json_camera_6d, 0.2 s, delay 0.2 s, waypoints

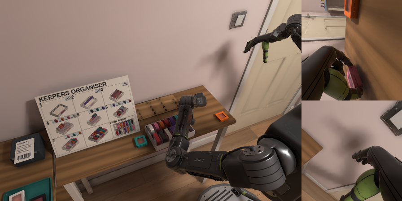R 544 -234 1032, 1 73 69, -54 -58 61, 96, tips 15 -12 123, 21 106 124, 4 106 125, -13 107 122, -28 104 102. L 261 19 1169, -12 4 99, -98 13 -13, 32, tips 15 -14 124, 15 -78 125, 7 -44 68, -10 -40 60, -21 -40 55. Base. Camera 1621, -1 -73 -69
{"right": {"position": [0.544, -0.234, 1.032], "rotation": [-0.842, 0.374, -0.389, -0.539, -0.575, 0.615], "gripper": 0.096, "thumb": [0.015, -0.012, 0.123], "index": [0.021, 0.106, 0.124], "middle": [0.004, 0.106, 0.125], "ring": [-0.013, 0.107, 0.122], "little": [-0.028, 0.104, 0.102]}, "left": {"position": [0.261, 0.019, 1.169], "rotation": [0.134, 0.991, -0.027, -0.983, 0.130, -0.127], "gripper": 0.032, "thumb": [0.015, -0.014, 0.124], "index": [0.015, -0.078, 0.125], "middle": [0.007, -0.044, 0.068], "ring": [-0.010, -0.040, 0.060], "little": [-0.021, -0.040, 0.055]}, "base": [0.000, 0.000, 0.000]}

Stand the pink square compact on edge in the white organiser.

{"right": {"position": [0.543, -0.234, 1.032], "rotation": [-0.842, 0.374, -0.388, -0.539, -0.576, 0.614], "gripper": 0.096, "thumb": [0.015, -0.012, 0.123], "index": [0.021, 0.106, 0.124], "middle": [0.004, 0.106, 0.125], "ring": [-0.013, 0.107, 0.122], "little": [-0.028, 0.104, 0.102]}, "left": {"position": [0.250, 0.010, 1.106], "rotation": [0.404, 0.906, -0.129, -0.911, 0.384, -0.153], "gripper": 0.017, "thumb": [0.016, -0.029, 0.122], "index": [0.016, -0.064, 0.123], "middle": [0.007, -0.045, 0.063], "ring": [-0.011, -0.042, 0.057], "little": [-0.021, -0.042, 0.051]}, "base": [0.000, -0.001, 0.000]}
